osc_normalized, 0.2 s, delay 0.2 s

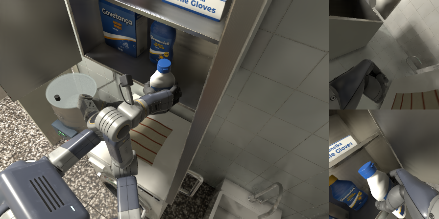R 517 -14 709, 81 47 -34, 50 -87 0, 69, tips 15 11 124, 20 95 126, 3 95 125, -13 96 122, -28 93 107. L 573 190 280, 29 -55 -79, -37 70 -62, 0, tips 21 -44 80, 18 -47 124, 6 -44 74, -10 -40 66, -22 -39 60. Camera 100 -232 1187, 56 26 -79, 51 -86 8

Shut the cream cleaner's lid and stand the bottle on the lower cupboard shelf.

[0.167, 0.004, -0.006, 0.000, 0.000, 0.000, -0.13, 0.000, 0.000, 0.000, 0.000, 0.000, 0.000, 0.000, 0.000, 0.000, 0.000, 0.000, 0.000, 0.000, 0.000, 0.000, 0.000, 0.000, 0.000, 0.000, 0.000, 0.000, 1.00, 0.000, 0.000, 0.000, 0.000, 0.000, 0.000, 0.000, 0.000, 0.000, 0.000, 0.000, 0.000, 0.000, 0.000, 0.000]
